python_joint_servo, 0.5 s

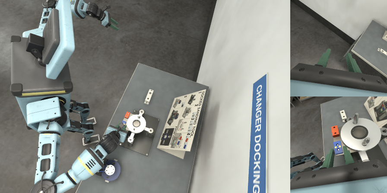R joints 107 106 -93 133 -71 44 -33, 361 -354 167, 45 54 -71, 76 -65 -1, 29. L joints 116 82 -85 118 -106 57 31, 532 391 268, 72 -14 -68, -19 -98 0, 50. Torso joints 457. Base. Camera 330 -643 1154, 21 40 -89, 94 -33 8
right.servo_j([1.865, 1.854, -1.631, 2.327, -1.236, 0.776, -0.573])
right.gripper.move(0.029)
left.servo_j([2.031, 1.431, -1.480, 2.061, -1.850, 0.997, 0.533])
left.gripper.move(0.050)
torso.move(0.457)
base.move(0.000, 0.000, 0.000)

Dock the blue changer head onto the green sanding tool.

right.servo_j([1.880, 1.881, -1.597, 2.328, -1.197, 0.822, -0.587])
left.servo_j([2.031, 1.432, -1.480, 2.062, -1.850, 0.997, 0.533])
